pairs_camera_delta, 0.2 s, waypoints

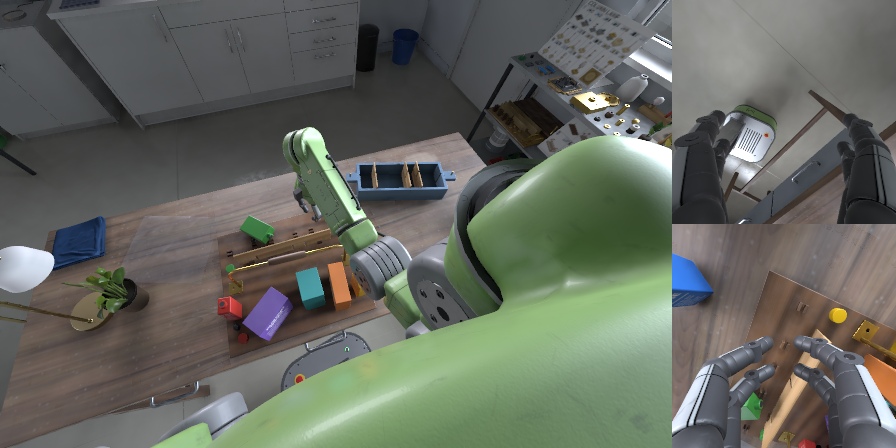R -66 -43 788, 2 50 87, 68 63 -38, 21, tips 19 -19 146, 18 19 147, -18 19 146, -18 -19 146. L -533 615 392, 0 50 87, -84 -48 27, 126, tips 18 74 147, 18 -74 147, -18 -74 147, -18 74 147. Base. Head -30 60. Camera 771, 0 -50 -87

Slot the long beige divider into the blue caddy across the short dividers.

R: position x=-37 y=+31 z=-17 rotation rx=+0.0 ry=+4.1 rz=+8.0 grip=+1 thumb thumb_x=+0 thumb_y=+0 thumb_z=+0 index index_x=+0 index_y=+0 index_z=+0 middle middle_x=+0 middle_y=+0 middle_z=+0 ring ring_x=+0 ring_y=+0 ring_z=+0 | L: position x=+0 y=+0 z=+0 | base forward=+0 left=+0 turn_left=+0.0
